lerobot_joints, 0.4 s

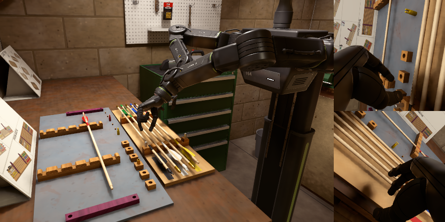R joints 101 56 -120 132 41 -66 92, 454 -180 82, 0 0 -100, 100 0 0, 45, tips 13 14 105, 20 87 105, 5 55 106, -8 34 55, -18 33 50. L joints 98 3 -119 81 51 -62 58, 611 -23 85, 25 43 -87, -87 50 -1, 10, tips 13 -23 104, 13 -55 106, 5 -36 62, -8 -34 55, -18 -33 50. Torso joints 779. Base. Camera 877 690 445, -41 -84 -36, -90 43 1
{"right_j1.pos": 101.5, "right_j2.pos": 55.7, "right_j3.pos": -120.3, "right_j4.pos": 132.3, "right_j5.pos": 40.8, "right_j6.pos": -66.5, "right_j7.pos": 91.8, "right_grip.pos": 55, "right_thumb_x.pos": 12.8, "right_thumb_y.pos": 13.8, "right_thumb_z.pos": 104.6, "right_index_x.pos": 19.5, "right_index_y.pos": 87.0, "right_index_z.pos": 105.1, "right_middle_x.pos": 4.9, "right_middle_y.pos": 55.1, "right_middle_z.pos": 105.5, "right_ring_x.pos": -8.3, "right_ring_y.pos": 33.6, "right_ring_z.pos": 55.3, "right_little_x.pos": -17.6, "right_little_y.pos": 32.8, "right_little_z.pos": 49.5, "left_j1.pos": 97.9, "left_j2.pos": 3.4, "left_j3.pos": -118.7, "left_j4.pos": 80.8, "left_j5.pos": 50.9, "left_j6.pos": -62.3, "left_j7.pos": 57.5, "left_grip.pos": 12, "left_thumb_x.pos": 12.8, "left_thumb_y.pos": -23.3, "left_thumb_z.pos": 104.4, "left_index_x.pos": 12.7, "left_index_y.pos": -55.1, "left_index_z.pos": 105.6, "left_middle_x.pos": 5.4, "left_middle_y.pos": -36.2, "left_middle_z.pos": 62.1, "left_ring_x.pos": -8.3, "left_ring_y.pos": -34.0, "left_ring_z.pos": 55.4, "left_little_x.pos": -18.0, "left_little_y.pos": -33.0, "left_little_z.pos": 50.1, "t1.pos": 778.5, "forward.pos": 0.0, "left.pos": 0.0, "turn_left.pos": 0.0}

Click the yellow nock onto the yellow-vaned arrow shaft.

{"right_j1.pos": 101.4, "right_j2.pos": 56.0, "right_j3.pos": -120.4, "right_j4.pos": 131.9, "right_j5.pos": 40.9, "right_j6.pos": -65.9, "right_j7.pos": 91.3, "right_grip.pos": 45, "right_thumb_x.pos": 12.8, "right_thumb_y.pos": 17.6, "right_thumb_z.pos": 104.6, "right_index_x.pos": 19.4, "right_index_y.pos": 87.1, "right_index_z.pos": 105.1, "right_middle_x.pos": 4.9, "right_middle_y.pos": 45.9, "right_middle_z.pos": 105.6, "right_ring_x.pos": -8.3, "right_ring_y.pos": 33.4, "right_ring_z.pos": 54.6, "right_little_x.pos": -17.3, "right_little_y.pos": 32.8, "right_little_z.pos": 49.6, "left_j1.pos": 97.7, "left_j2.pos": 2.9, "left_j3.pos": -118.7, "left_j4.pos": 79.9, "left_j5.pos": 51.2, "left_j6.pos": -62.2, "left_j7.pos": 57.1, "left_grip.pos": 13, "left_thumb_x.pos": 12.9, "left_thumb_y.pos": -23.0, "left_thumb_z.pos": 104.4, "left_index_x.pos": 12.9, "left_index_y.pos": -55.6, "left_index_z.pos": 106.0, "left_middle_x.pos": 5.5, "left_middle_y.pos": -36.4, "left_middle_z.pos": 61.9, "left_ring_x.pos": -8.0, "left_ring_y.pos": -33.4, "left_ring_z.pos": 55.0, "left_little_x.pos": -18.1, "left_little_y.pos": -32.5, "left_little_z.pos": 49.9, "t1.pos": 778.5, "forward.pos": 26.1, "left.pos": -56.0, "turn_left.pos": 0.0}
